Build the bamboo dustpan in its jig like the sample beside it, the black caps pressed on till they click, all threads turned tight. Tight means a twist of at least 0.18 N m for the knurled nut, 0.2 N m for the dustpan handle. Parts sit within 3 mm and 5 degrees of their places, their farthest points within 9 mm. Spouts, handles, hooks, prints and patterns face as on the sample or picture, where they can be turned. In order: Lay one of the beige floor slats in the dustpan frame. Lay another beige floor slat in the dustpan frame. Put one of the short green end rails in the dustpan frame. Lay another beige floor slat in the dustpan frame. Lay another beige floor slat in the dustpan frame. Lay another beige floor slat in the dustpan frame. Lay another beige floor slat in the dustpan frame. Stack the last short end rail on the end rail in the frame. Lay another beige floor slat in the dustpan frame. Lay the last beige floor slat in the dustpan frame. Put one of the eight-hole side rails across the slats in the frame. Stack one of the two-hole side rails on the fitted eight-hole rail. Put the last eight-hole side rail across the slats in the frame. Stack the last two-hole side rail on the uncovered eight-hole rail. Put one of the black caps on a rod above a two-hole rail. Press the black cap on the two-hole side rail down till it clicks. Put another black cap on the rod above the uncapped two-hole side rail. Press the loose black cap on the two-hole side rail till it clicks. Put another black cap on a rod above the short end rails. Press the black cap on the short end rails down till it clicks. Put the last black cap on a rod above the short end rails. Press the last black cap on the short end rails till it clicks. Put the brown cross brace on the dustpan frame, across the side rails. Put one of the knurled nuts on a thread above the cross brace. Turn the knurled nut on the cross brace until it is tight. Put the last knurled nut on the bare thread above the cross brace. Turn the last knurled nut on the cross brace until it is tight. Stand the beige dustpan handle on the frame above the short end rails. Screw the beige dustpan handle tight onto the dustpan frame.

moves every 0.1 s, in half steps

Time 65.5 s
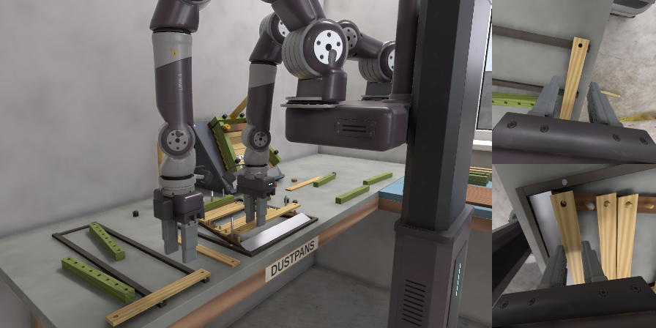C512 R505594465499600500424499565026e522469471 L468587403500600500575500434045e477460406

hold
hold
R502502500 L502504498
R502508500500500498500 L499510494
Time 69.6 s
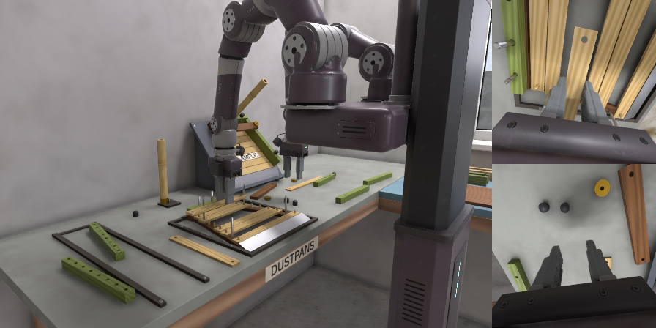C512 R544585558500600500420500561039e549458553 L486588493499600499575500434026e500465473

R564502597500498500500 L548514578
R566502597 L536526560
R568500597 L524532536
R572500594502498500500 L511526516
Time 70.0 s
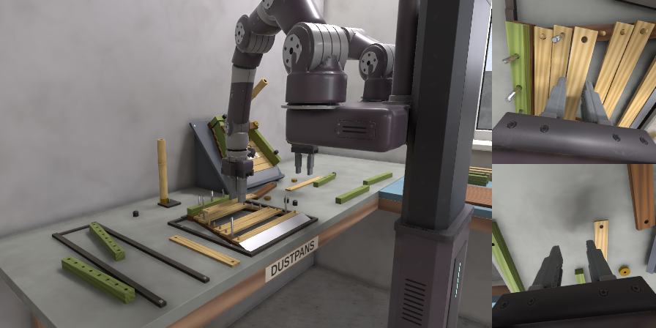C512 R558585578500600499420500560039e565460564 L493592507500600499575500434026e506471481

R573502591502498500500 L505516503500498500500
R575502591502498500500
R575502589 L500500498500500500500
R574502587502498500500
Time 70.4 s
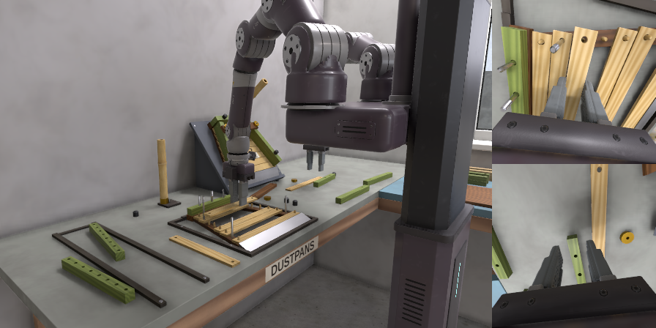C512 R573586597499600499419500559039e580465570 L494595507500600499575500434026e506473482

R567500580
R556500568
R543500551
R527500531
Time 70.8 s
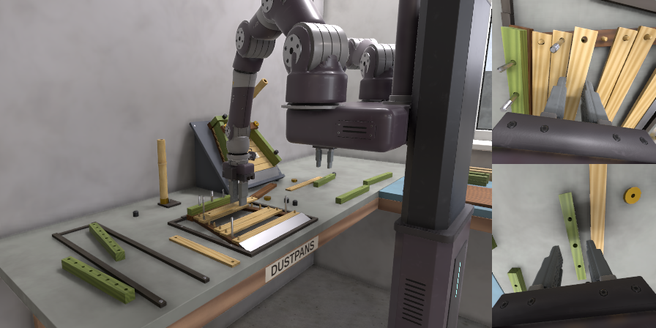C512 R584586612499600499419500558039e589471573 L494595507500600499575499434026e506473482

R513498516
hold
hold
R502498498
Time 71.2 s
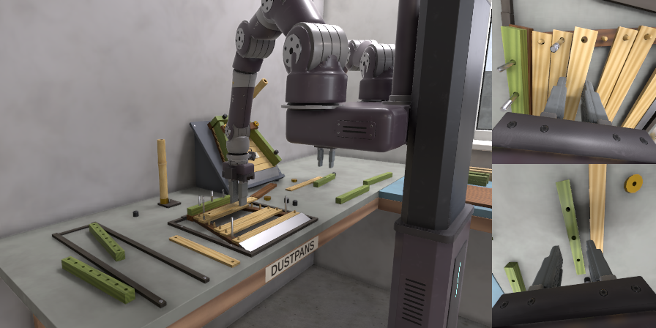C512 R586586614500600500419500558039e590472574 L494595507500600499575499434026e506473482

hold
hold
R499496496 L499498496
hold
hold
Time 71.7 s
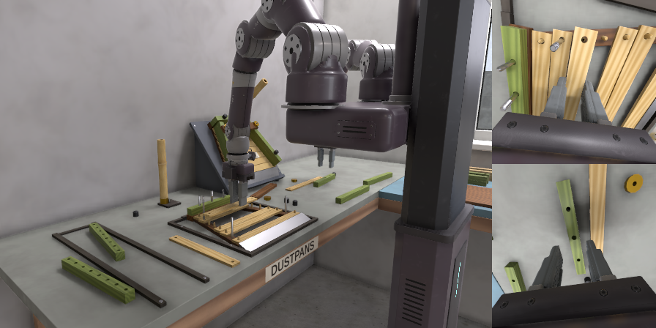C512 R586586614500600500419500558039e590472574 L494595507500600499575499434026e506473482

hold
R499506496502498500500 L499506496
R499518496 L499512496502500502500
R499536496 L499516496
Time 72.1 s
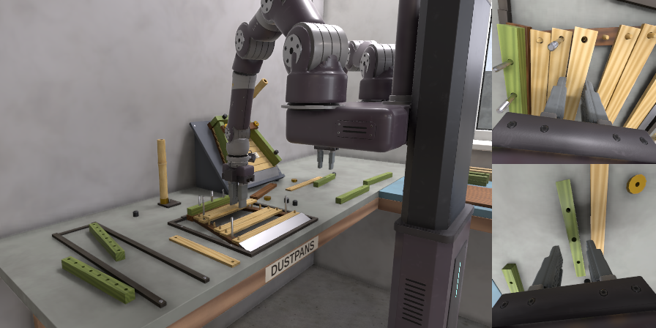C512 R586589614500600501418500557039e590473574 L493597507499600500575500434026e506474482

R499548496 L500516498
R499552496 L500516498502500500500
R500546498502500500500 L500514498
R500532498 L499508496
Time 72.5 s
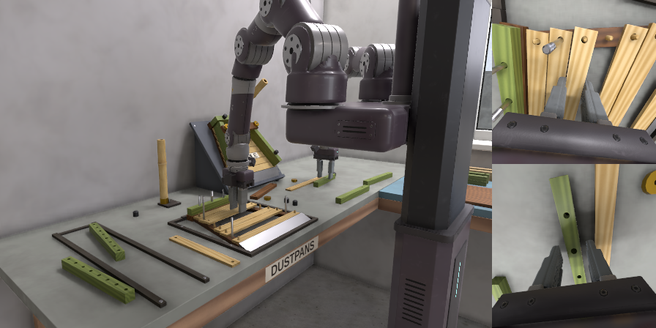C512 R586600614500600501418500557039e590483575 L493600507500600500575501434026e506477483

R500518498
hold
R501500496 L502498498
hold
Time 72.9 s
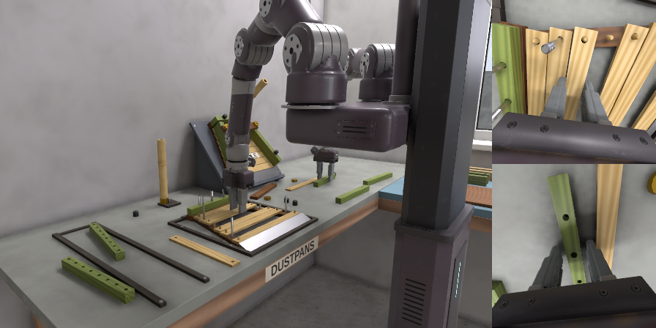C512 R586601613500600501418500557039e590485575 L493600507500600501575501434026e505478483

hold
R500496498500500500461 L500498498500500500513
hold
hold
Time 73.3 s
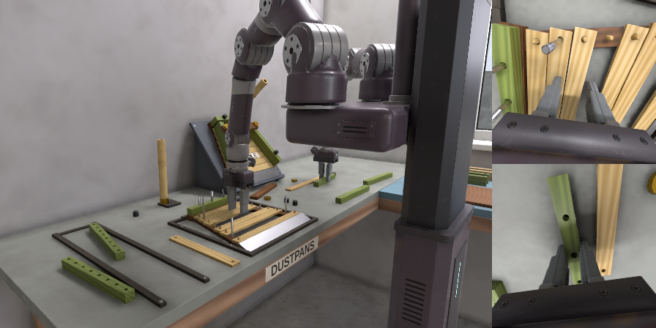C512 R586601614500600501418500557021e590485575 L493600507500600500575501434039e505478483

hold
R500496498 L502496498500500500506
R500484498 L502488498
R497470496 L499476494500502500500
